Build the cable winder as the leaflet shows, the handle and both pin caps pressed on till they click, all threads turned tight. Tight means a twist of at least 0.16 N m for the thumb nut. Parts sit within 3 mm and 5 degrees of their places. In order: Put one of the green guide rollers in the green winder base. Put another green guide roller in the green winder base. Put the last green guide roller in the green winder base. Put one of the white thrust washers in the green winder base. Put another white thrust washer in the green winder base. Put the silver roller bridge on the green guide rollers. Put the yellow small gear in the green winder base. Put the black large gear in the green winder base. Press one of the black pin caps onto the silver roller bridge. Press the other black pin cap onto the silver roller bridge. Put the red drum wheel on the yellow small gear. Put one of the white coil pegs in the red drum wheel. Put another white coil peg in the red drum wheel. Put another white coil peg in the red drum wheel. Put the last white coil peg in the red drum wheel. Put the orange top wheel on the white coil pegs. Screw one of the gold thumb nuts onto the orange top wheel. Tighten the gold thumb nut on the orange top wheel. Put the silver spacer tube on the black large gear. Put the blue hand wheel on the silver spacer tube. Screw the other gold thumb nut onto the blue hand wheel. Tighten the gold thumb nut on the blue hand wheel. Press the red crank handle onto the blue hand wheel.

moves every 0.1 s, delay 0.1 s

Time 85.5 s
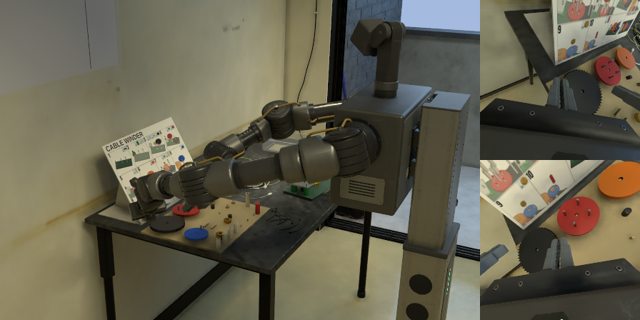C520 R453717719449572547578516561005e531637720 L422717702482567572592486535004e475647608

R501510501499501500500 L500510500
R501515500 L500516500
R500517499 L500518500
R500515500 L501516500
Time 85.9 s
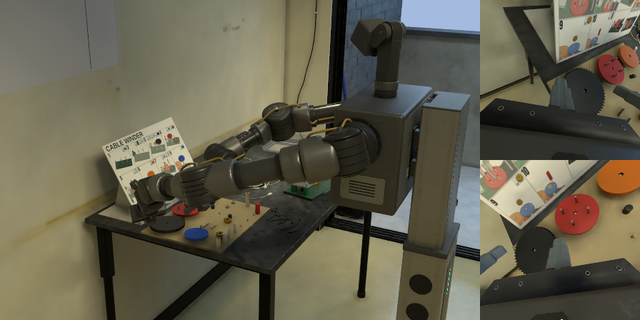C520 R454721719450573547579516560000e532640719 L422721702483567572592486535000e477650611

R500511500 L500511500
R500506500 L500506500
R498502498e502506501 L502502501
R497500498 L504500502
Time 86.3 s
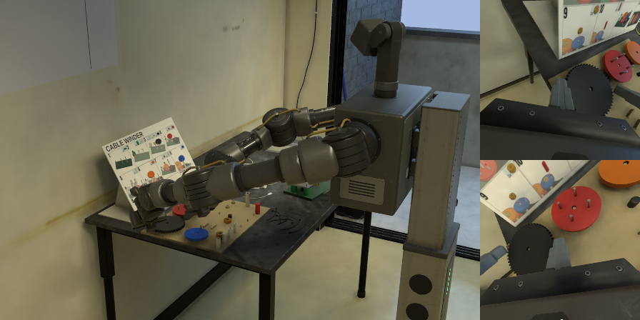C520 R453725719450573547578516560000e532643717 L422725702483567572592486535000e478652613

R496500498 L505500502
R496499497 L505500503
R497500497
R497499498 L504500503
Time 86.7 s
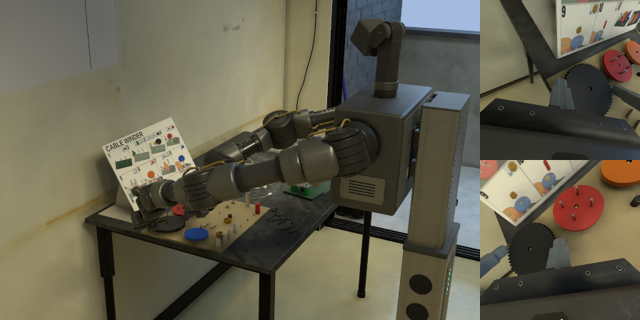C520 R452725719450573547579516560000e533644716 L423725702482567572592487536000e477652612

R497496498 L504496503
R498490498 L504491503
R498482497 L504482503
R498475497 L505476502
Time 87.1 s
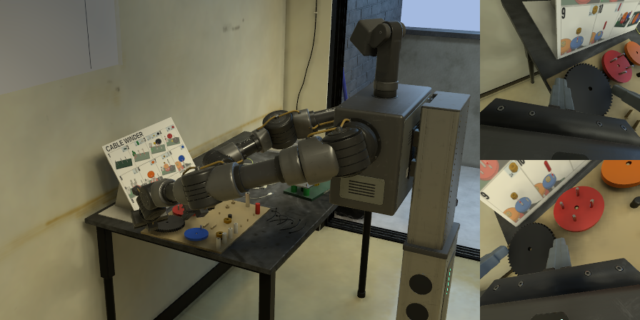C520 R452723719450573547579515559000e532642717 L423723702481568571592487536000e476650610

R500469498 L506469503
R502464499500498501500 L509465503
R508465500500495501500 L516466501501498499500
R514470501499492501500 L525470499501494499500
